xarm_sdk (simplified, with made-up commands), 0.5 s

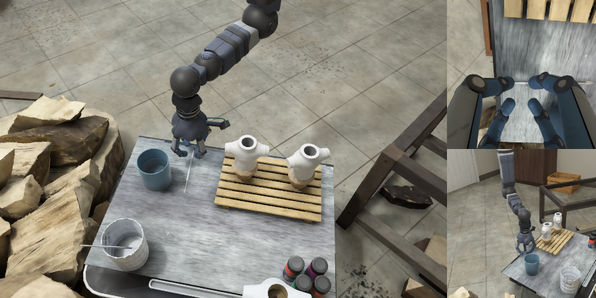R 155 -196 44, 0 0 -100, 49 -87 0, 34, tips 0 -25 146, 25 0 147, 0 25 147, -24 0 147. Base. Camera 745 -207 815, -59 10 -80, 15 99 1
arm.set_servo_cartesian([155.3, -196.2, 43.8, -180.0, 0.0, 29.4])
arm.set_gripper_position(191)
arm.move_thumb(0.0, -24.7, 146.3)
arm.move_index(24.7, -0.2, 146.6)
arm.move_middle(-0.4, 25.0, 146.8)
arm.move_ring(-24.3, 0.1, 146.6)
base.move(0.0, 0.0, 0.0)

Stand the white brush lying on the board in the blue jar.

arm.set_servo_cartesian([156.1, -197.6, 37.6, -180.2, 0.0, 29.3])
arm.set_gripper_position(192)
arm.move_thumb(0.0, -24.6, 146.3)
arm.move_index(25.6, -0.2, 146.6)
arm.move_middle(-0.4, 24.9, 147.0)
arm.move_ring(-25.3, 0.1, 146.8)
base.move(-0.2, 0.0, 0.0)
